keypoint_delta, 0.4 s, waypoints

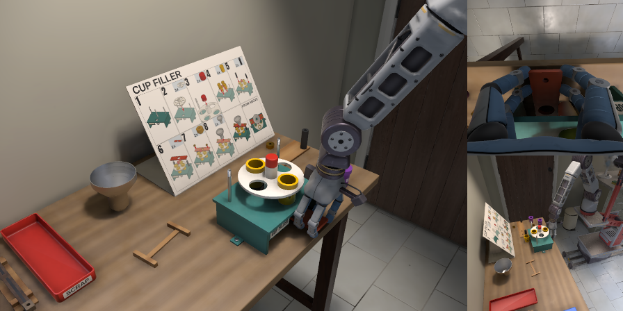R 186 634 695, -8 99 8, -68 0 -74, 45, tips 18 -30 146, 18 31 146, -18 32 146, -18 -30 146. Base. Camera 657, 0 55 84, 100 1 0

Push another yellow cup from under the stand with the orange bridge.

R588500408490499490510499512t500527491i501462485m501461484r501538484 B500500500
